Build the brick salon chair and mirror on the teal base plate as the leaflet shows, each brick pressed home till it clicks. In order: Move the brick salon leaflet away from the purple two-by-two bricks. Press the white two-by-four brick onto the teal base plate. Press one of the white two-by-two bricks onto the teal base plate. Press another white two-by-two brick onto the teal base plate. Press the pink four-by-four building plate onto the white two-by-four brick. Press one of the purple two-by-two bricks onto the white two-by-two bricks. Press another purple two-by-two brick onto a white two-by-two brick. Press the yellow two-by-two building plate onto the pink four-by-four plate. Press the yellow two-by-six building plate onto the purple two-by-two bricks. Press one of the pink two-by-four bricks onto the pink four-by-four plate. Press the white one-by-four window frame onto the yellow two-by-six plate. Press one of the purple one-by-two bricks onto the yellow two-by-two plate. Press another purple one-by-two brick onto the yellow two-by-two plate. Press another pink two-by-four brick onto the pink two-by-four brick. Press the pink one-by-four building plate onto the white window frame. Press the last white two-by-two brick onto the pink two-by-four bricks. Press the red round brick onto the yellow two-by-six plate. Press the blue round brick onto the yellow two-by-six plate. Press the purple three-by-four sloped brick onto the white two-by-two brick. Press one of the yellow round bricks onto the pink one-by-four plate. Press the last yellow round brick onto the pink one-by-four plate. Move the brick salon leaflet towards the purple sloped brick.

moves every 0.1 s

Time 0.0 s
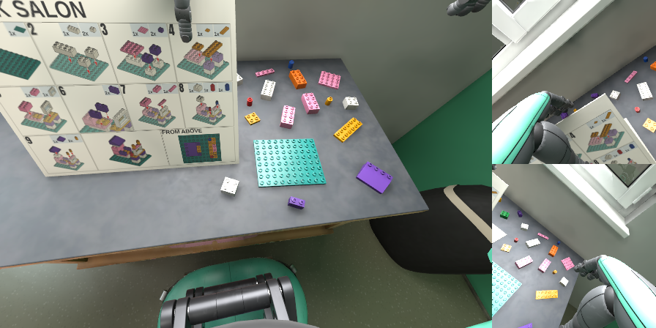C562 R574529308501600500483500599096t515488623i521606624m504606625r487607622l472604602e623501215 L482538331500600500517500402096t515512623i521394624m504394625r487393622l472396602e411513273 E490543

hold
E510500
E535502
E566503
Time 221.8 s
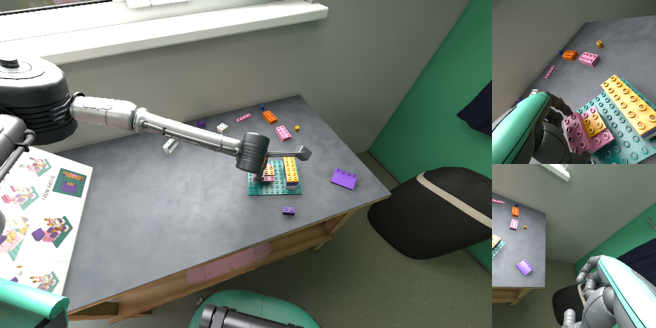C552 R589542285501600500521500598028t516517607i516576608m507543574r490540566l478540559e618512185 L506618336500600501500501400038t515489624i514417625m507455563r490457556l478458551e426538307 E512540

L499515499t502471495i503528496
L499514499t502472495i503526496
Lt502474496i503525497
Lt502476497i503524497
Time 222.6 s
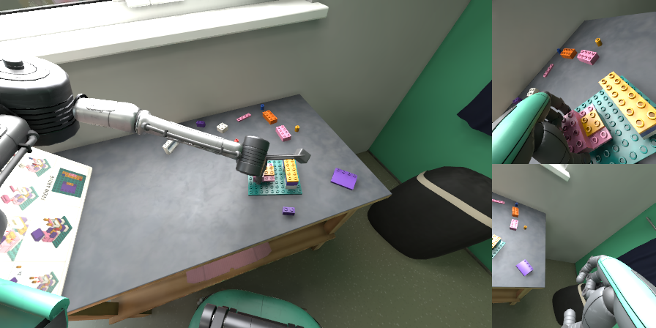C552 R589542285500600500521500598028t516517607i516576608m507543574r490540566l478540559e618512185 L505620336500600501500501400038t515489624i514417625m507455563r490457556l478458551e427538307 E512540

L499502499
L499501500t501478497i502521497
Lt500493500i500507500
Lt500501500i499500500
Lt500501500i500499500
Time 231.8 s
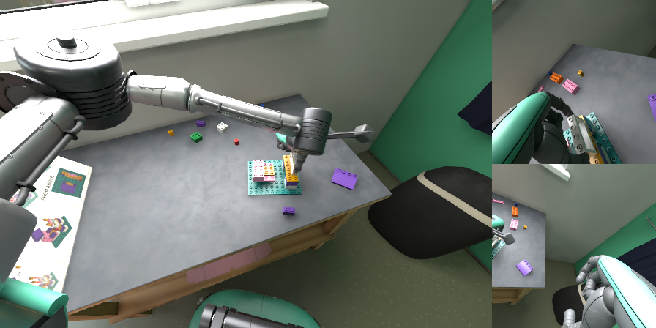C552 R589542285501600500521500598028t516517607i516576608m507543574r490540566l478540559e618512184 L531607336502600500499500400039t513489624i514417625m507455562r490457556l478458551e448534310 E512540

hold
L500500499500499500500
L501500499500498500500
hold
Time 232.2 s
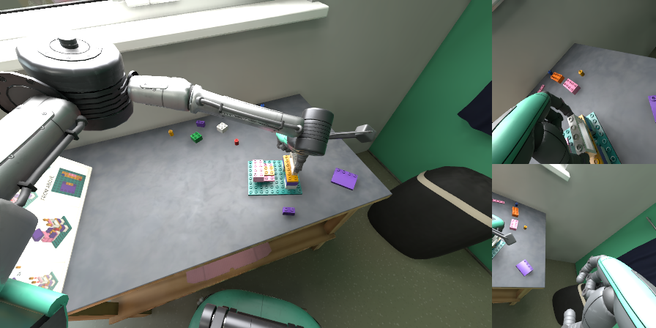C552 R589542285501600500521500598028t516517607i516576608m507543574r490540566l478540559e618512184 L531607335502600500501500400039t513489624i514417625m507455562r490457556l478458551e448534310 E512540

L501501499
L500502500
L500502500
Lt503476497
hold
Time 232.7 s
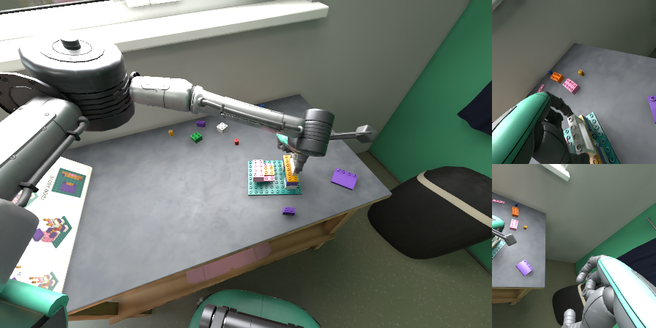C552 R589542285501600500521500598028t516517607i516576608m507543574r490540566l478540559e618512185 L532607336502600500501500400039t513490624i514417625m507455562r490457556l478458551e449534310 E512540

hold
L500503499t503471495i504529494
L500504499t503470495i504530494
L499507500t503469495
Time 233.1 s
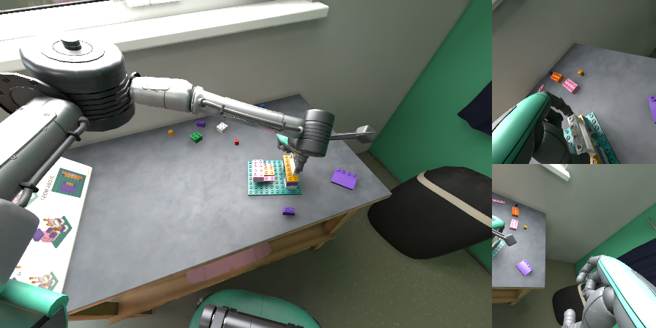C552 R589542285501600500521500598028t516517607i516576608m507543574r490540566l478540559e618512185 L532607335502600501501501400038t514490624i515417625m507455562r490457556l478458551e449535310 E512540

L499509500
L499511500
L499512500499500500500
hold
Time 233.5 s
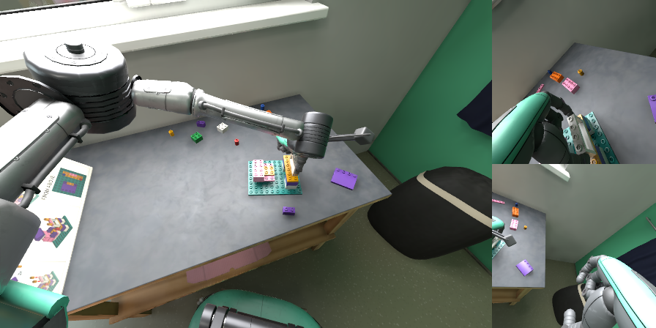C552 R589542285501600500521499598028t516517607i516576608m507543574r490540566l478540559e618512185 L532609336502600501501501400038t514490624i515418625m507455562r490457556l478458551e449536310 E512540

L500510500t503470495
hold
Lt503470495i502528495
hold
L500504499
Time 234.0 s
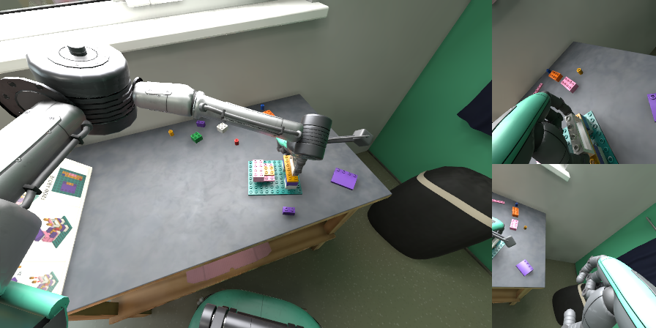C552 R589542285501600500521500598028t516517607i516576608m507543574r490540566l478540559e618512185 L532610336502600500501500400039t513490624i515418625m507455562r490457556l478458551e449536310 E512540

L499503499e502497500
L499502500
L499501500t503478497i502521497
Lt501493500i501507500
L500501500t500501500i500499500
Li500499500
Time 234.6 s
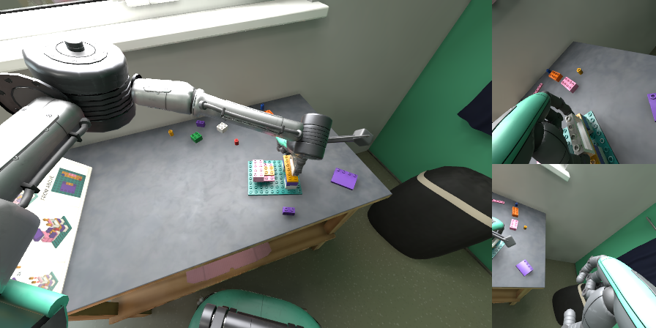C552 R589542285501600500521500598028t516517607i516576608m507543574r490540566l478540559e618512184 L531609336502600500501500400041t513492624i515416625m507455562r490457556l478458551e449535310 E512540

Lt500501500i500498500
Lt500502500i500498500
Lt500505500i500495500m500501502r500501501l500501501
Lt501505500i500495500m500501506r500500503
Lt501503500i500497500m500500507r500501504l501502505
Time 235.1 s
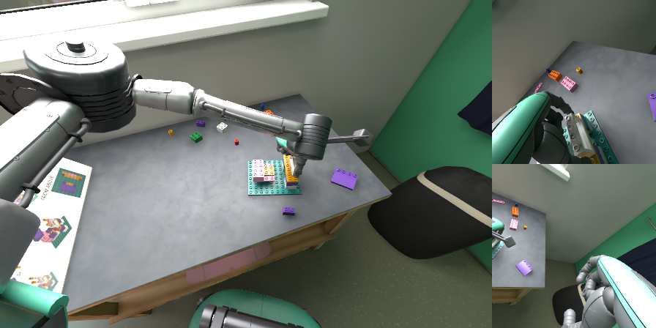C552 R589542285501600500521500598028t516517607i516576608m507543574r490540566l478540559e618512184 L531610335502600500501500400046t513495624i515412625m507456563r490458557l478459551e449535310 E512540

Lt501500500m500500506r500501503l501501503
Lm500500506r500503504l501501506
L500499499r500502504
Lr500502503l500501504
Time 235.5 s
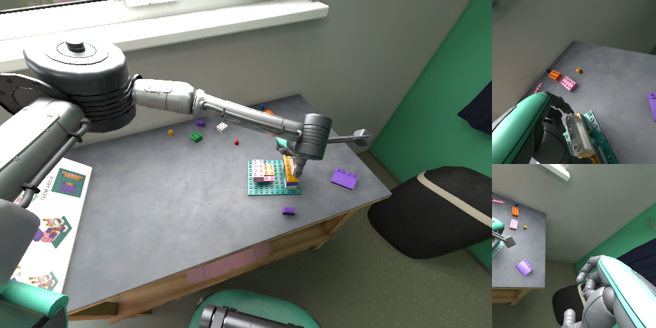C552 R589542285501600500521500598028t516517607i516576608m507543574r490540566l478540559e618512184 L531610335502600500501500400048t514496624i515410625m507456573r490460563l479461558e449535310 E512540

Lm500500501r500500502l500500502
L499498500r500500502l500500501
L499492500
L500486500
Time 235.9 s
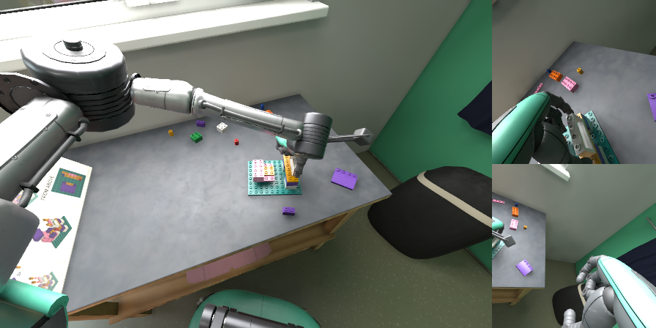C552 R589542285501600500521500598028t516517607i516576608m507543574r490540566l478540559e618512184 L531608335502600500501500400048t514496624i515410625m507456574r490460565l479461559e448534310 E512540

L500483500
L500483500r500499501
L500489500
hold
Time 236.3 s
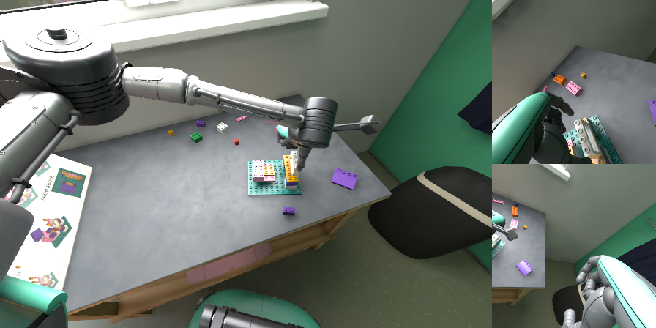C552 R589542285501600500521500598028t516517607i516576608m507543574r490540566l478540559e618512184 L531602335502600500501500400048t514496624i515410625m507456574r490460566l479461559e447532310 E512540

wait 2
Lt501502500i500497500
L500500500t501506500i500492500
Lt500512500i500488500
Lt500513499i500488499
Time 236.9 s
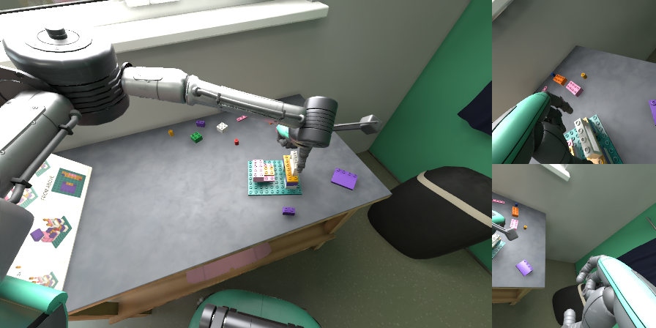C552 R589542285501600500521500598028t516517607i516576608m507543574r490540566l478540559e618512184 L531602335502600500501500400059t515503625i515402625m507456574r490460566l479461559e447532310 E512540

Lt500509498
hold
hold
Lt500501500
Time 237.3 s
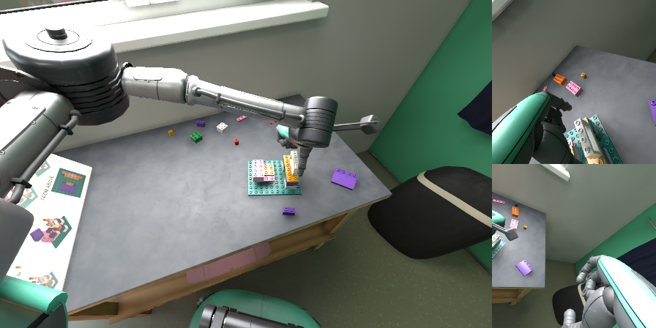C552 R589542285501600500521500598028t516517607i516576608m507543574r490540566l478540559e618512184 L531602335502600500501500400071t515512623i515397624m507456574r490460566l479461559e447532310 E512540

hold
L500499498
L499499495
L498498491
L497498489500501500500
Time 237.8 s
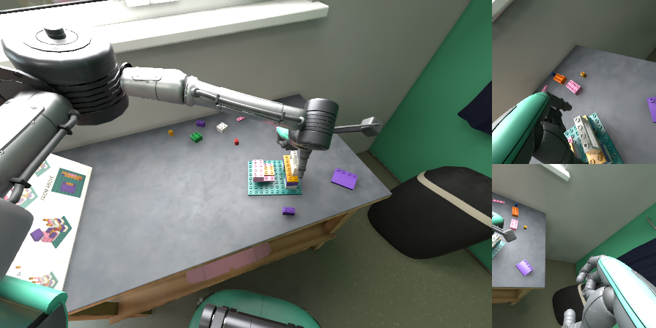C552 R589542285501600500521500598028t516517607i516576608m507543574r490540566l478540559e618512184 L531602333502600500501500400071t515512623i515397624m507456574r490460566l479461559e447532310 E512540

L496497487500502500500t500490501i500506501
L495497485t500485501i500511501e498494499
L495497482500502501500t500485498i500511500
L496496479t500489493
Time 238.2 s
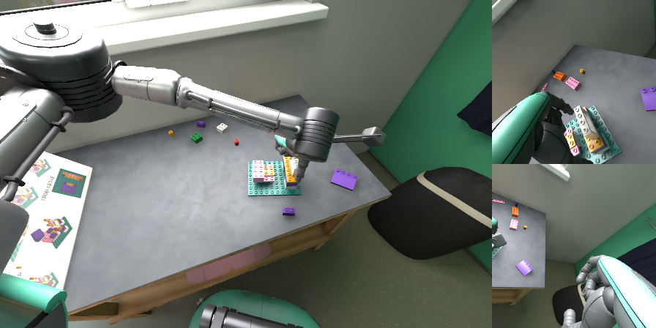C552 R590542285501600500521500598028t516517607i516576608m507543574r490540566l478540559e618512184 L529601327501600500498500400051t515498624i515408626m507456574r490460566l479461559e445530310 E512540

L495497478500502500500t500488486i500507490
L494497478500503500500t501490485i501511483
L494500477500503501500t501489489i501511484
L494502477500502501500t501488495i501510491e500498500
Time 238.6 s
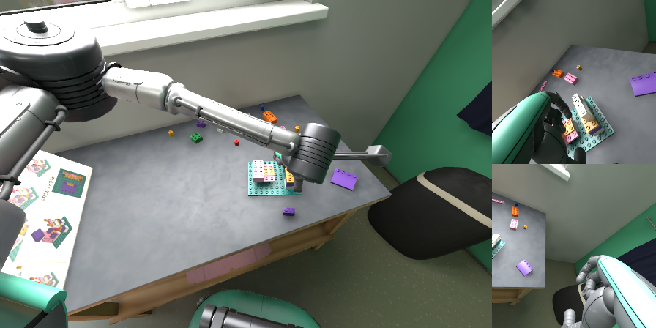C552 R589542285500600500521500598028t516517607i516576608m507543574r490540566l478540559e618512184 L527600317501600501495501400030t516484608i516421610m507456574r490460566l479461559e444530309 E512540

L495507477499502501500t500492498i501510497e500500501
L495511479499502500500i501506499e503504500
L496515483500502500500t501500500i500505500
L497518488500502501500t500501500i500503500
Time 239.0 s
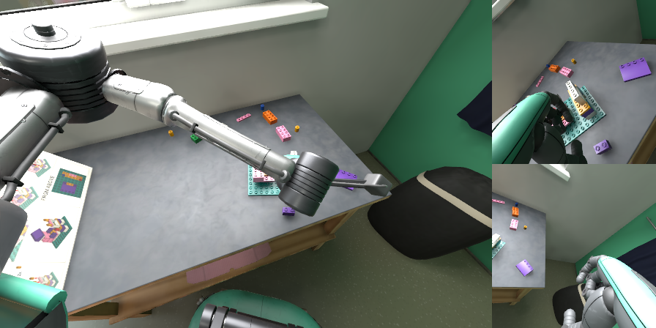C552 R589542285501600500521500598028t516517607i516576608m507543574r490540566l478540559e618512184 L525604308501600500491500400018t517476606i517430607m507456574r490460566l479461559e445531310 E512540

L498519492
L499519495500501500500
L500517498500501500500t501495498i501505498m500500499r500500498l500500499
L499515499t501498500i500501500m500500501r499500500l501500500
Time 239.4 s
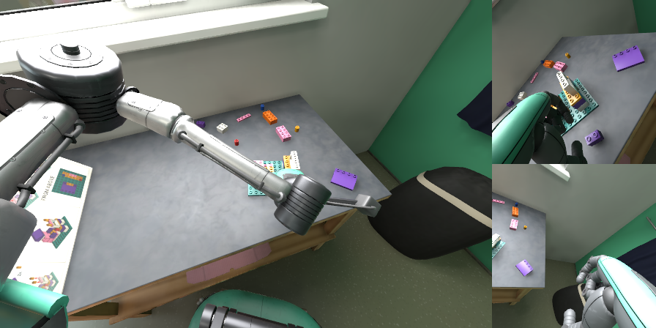C552 R589542285501600500521500598028t516517607i516576608m507543574r490540566l478540559e618512184 L524613306500600500490500401016t517476606i517434607m507456573r490459566l479461559e446536310 E512540

L500512500t501496499i501503499m499500500r500500499l500500499
L500510500t500500501i499497501m500500501r500500501l500500501
L500507500
Le502499500
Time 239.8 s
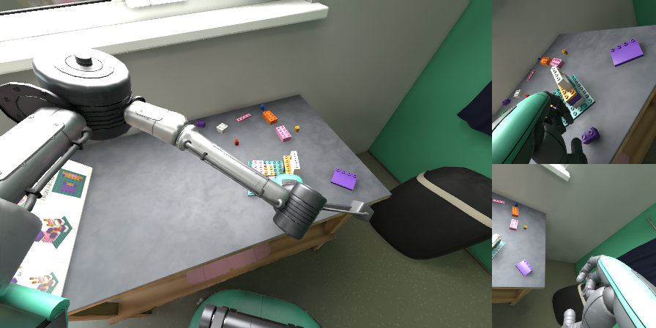C552 R589542285501600500521500598028t516517607i516576608m507543574r490540566l478540559e618512184 L524617306500600500490500401014t517473606i517433607m507456574r490460566l478461560e447539310 E512540

hold
hold
hold
L500511500
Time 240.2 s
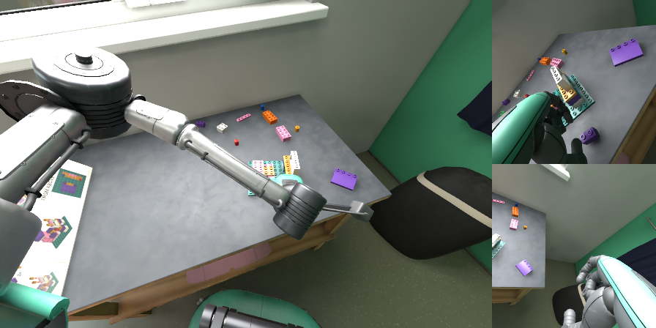C552 R589542285501600500521500598028t516517607i516576608m507543574r490540566l478540559e618512184 L524617306500600500490500401015t517474606i517432608m507456574r490460566l478461560e447538310 E512540

L501522500
L501524500
L500520500e505509499
L499511499
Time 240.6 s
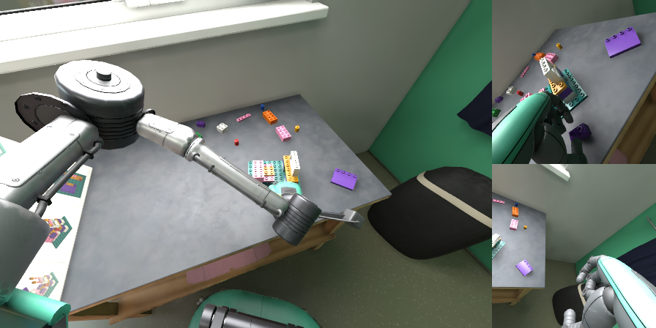C552 R589542285501600500521500598028t516517607i516576608m507543574r490540566l478540559e618512184 L524627306500600500490500401015t517474606i517432608m507456574r490460566l478461560e449543309 E512540

L500503500
hold
Lt500497500i500503500
Lt501495500i501505500
hold
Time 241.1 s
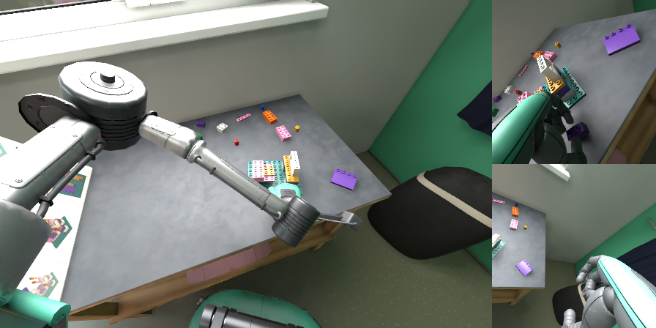C552 R589542285501600500521500598028t516517607i516576608m507543574r490540566l478540559e618512184 L524628306500600500490500401011t517471606i517435608m507456574r490460566l478461560e450543309 E512540

Lt500497500i500505500
Li500505500
Lt500499500i501505500
Lt500498500i501505500
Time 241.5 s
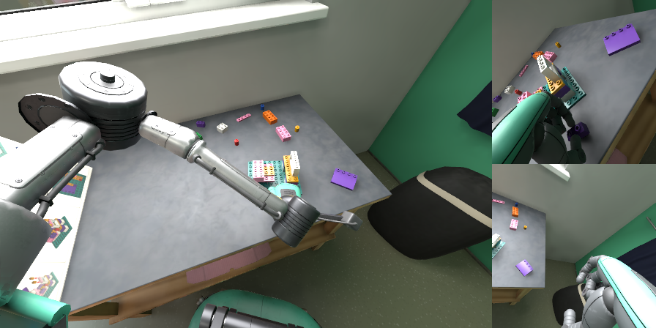C552 R589542285501600500521500598028t516517607i516576608m507543574r490540566l478540559e618512184 L524628306500600500490500401005t517468606i518441608m507456574r490460566l478461560e450543309 E512540

Li500501500
Lt500499499i500502499r500500499l500500499
Lt500497498i500503498m500500497r500500497l500500497
Ll501500497
Lt500496498i501505497m500500497r500500497
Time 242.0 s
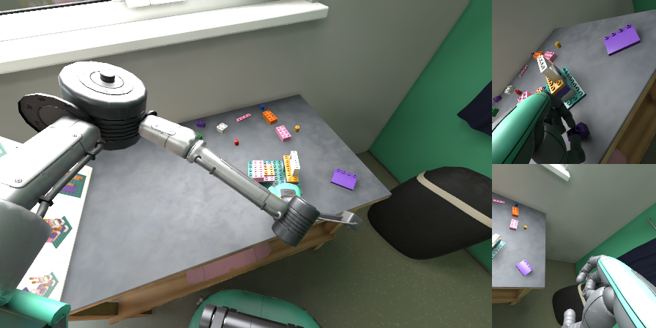C552 R589542285501600500521500598028t516517607i516576608m507543574r490540566l478540559e618512184 L524627306500600500490500401004t517467606i518441608m507456572r490460564l478461557e450543309 E512540

Lt500496498i501506497m500500497r500500497l501499498
Lt500495498i501507497m500500497r500500497l500500498
Lm500500497r500500497l500500498
L499498500m500500497r500500497l500500498
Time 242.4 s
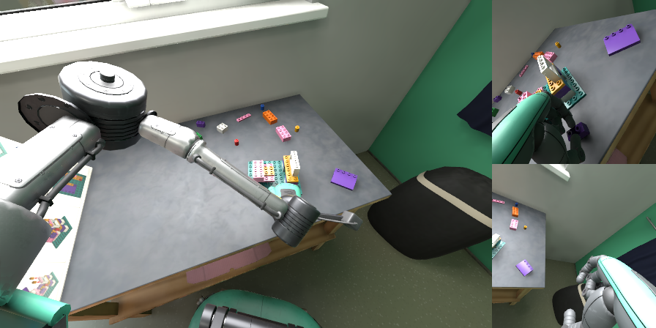C552 R589542285501600500521500598028t516517607i516576608m507543574r490540566l478540559e618512184 L524627306500600500490500401004t517467607i518441608m507456568r490460561l479460555e450543309 E512540

L498488504
L496476510500499500500m500500497r500499497l500499498
L490467522500496500500e481479501
L484464534500495500500m500500497l500499498e473475500
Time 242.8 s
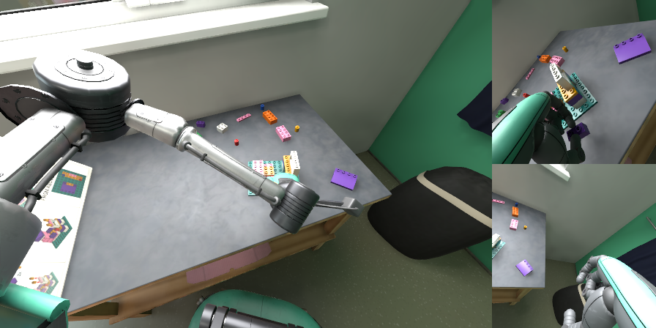C552 R589542285500600500521500598028t516517607i516576608m507543574r490540566l478540559e618512184 L522619311500600500492500400004t517467607i518441608m507456565r490459557l478459553e445538310 E512540

L480471542500494500500m500499498r499499499e471479498
L480483543500494500500e475488497
L486504530500496500500e487500498
L494520512r500498499l500499499
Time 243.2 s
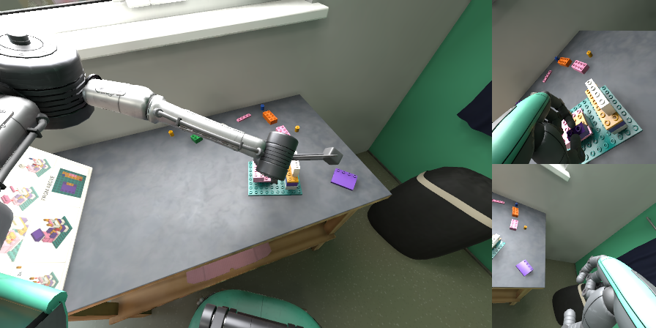C552 R589542285501600500521500598028t516517607i516576608m507543574r490540566l478540559e618512184 L515610327500600500500500400004t517467607i518441608m507455563r490458557l478459551e435533309 E512540

L499517503
L500506500
hold
hold
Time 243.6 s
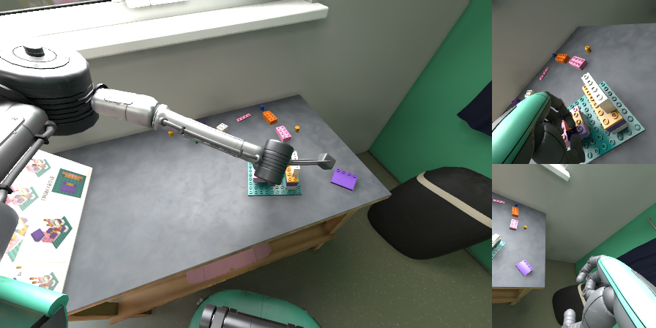C552 R589542285501600500521500598028t516517607i516576608m507543574r490540566l478540559e618512184 L514616328500600500500500400004t517468607i518441608m507455563r490457556l478458550e435535309 E512540

L499501501500499497500
L498502502500499495500
L497503503500499494500
L496503503500498494500
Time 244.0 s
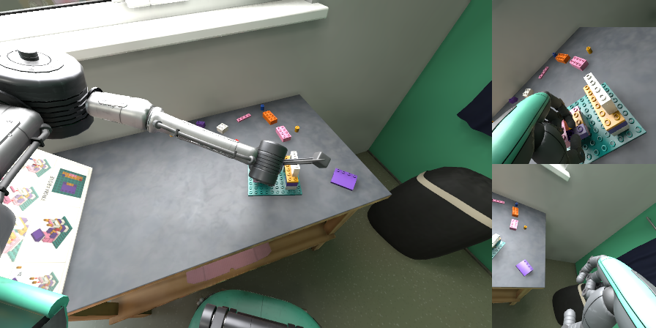C552 R589542285500600500521500598028t516517607i516576608m507543574r490540566l478540559e618512184 L514617329506600500501500400004t517468607i518441608m507455563r490457556l478458550e432536308 E512540

L496502503500498494500
L497502502500499494500
L499504501500500496500
L499504500
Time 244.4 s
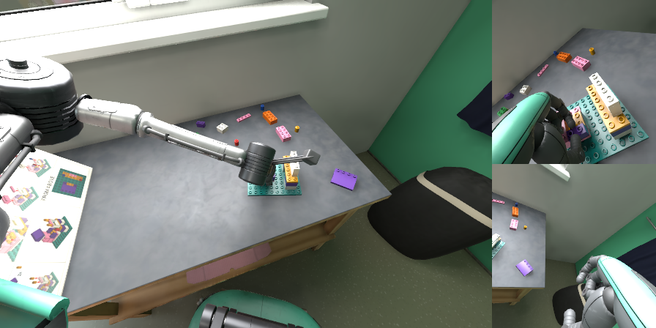C552 R589542285500600500521500598028t516517607i516576608m507543574r490540566l478540559e618512185 L513618330513599500503500400004t517468607i518441608m507455563r490457556l478458550e428538307 E512540

L500503500
hold
hold
hold
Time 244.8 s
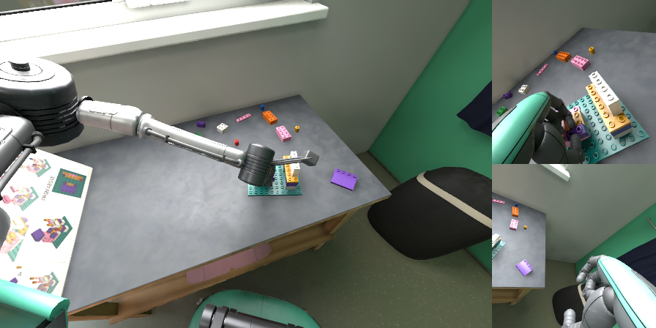C552 R589542285501600500521500598028t516517607i516576608m507543574r490540566l478540559e618512185 L513619330514599500503500400004t517468607i518441608m507455563r490457556l478458550e428539307 E512540

L500500501
L499500502499500500500
hold
L499501502
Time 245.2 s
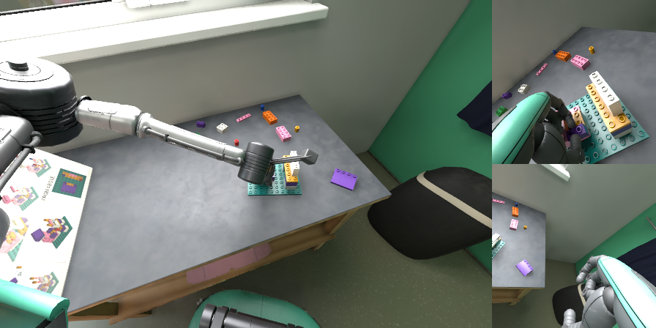C552 R589542285501600500521500598028t516517607i516576608m507543574r490540566l478540559e618512185 L513619330514599499503499400004t517468607i518442608m507455563r490457556l478458550e427538307 E512540

L499502501
hold
L499502500
hold
hold
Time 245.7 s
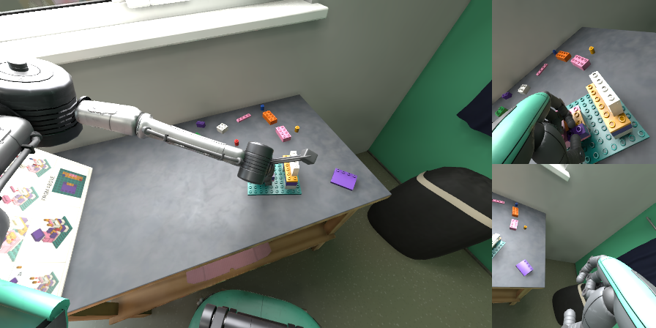C552 R589542285501600500521500598028t516517607i516576608m507543574r490540566l478540559e618512185 L512619331514599499503499400004t517468607i518441608m507455563r490457556l478458550e427539307 E512540

L500503501498500500500t501490495i502510494m500500501r500501501l501501501
L500503501497501500500t502485491i503515490
L500504500497501500500t502483490i503517489
L500506500m500500499e502500501
